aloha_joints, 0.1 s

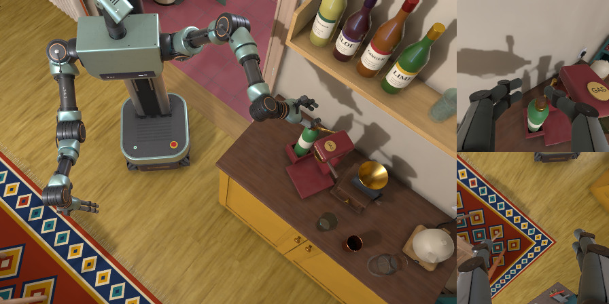R joints 58 0 58 0 -116 -90, 657 -236 841, 0 0 -100, 0 100 0, 126, tips 0 -75 146, 12 74 147, -12 74 147. L joints -20 143 74 -95 85 5, 471 702 1215, -12 86 -50, 99 14 0, 34, tips 0 27 146, 12 -25 147, -12 -24 146. Torso joints 564. Camera 1045 302 2383, -36 6 -93, 9 100 3
[-0.347, 2.503, 1.287, -1.659, 1.484, 0.088, 0.27, 0.000, 0.027, 0.146, 0.012, -0.025, 0.147, -0.012, -0.024, 0.146, 1.007, -0.001, 1.011, -0.002, -2.018, -1.572, 1.00, 0.000, -0.075, 0.146, 0.012, 0.074, 0.147, -0.012, 0.074, 0.147, 0.564]

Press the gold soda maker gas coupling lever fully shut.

[-0.329, 2.499, 1.303, -1.667, 1.492, 0.089, 0.34, 0.000, 0.034, 0.146, 0.012, -0.033, 0.147, -0.012, -0.033, 0.147, 1.003, 0.000, 1.019, -0.001, -2.021, -1.572, 1.00, 0.000, -0.075, 0.146, 0.012, 0.074, 0.147, -0.012, 0.074, 0.147, 0.564]
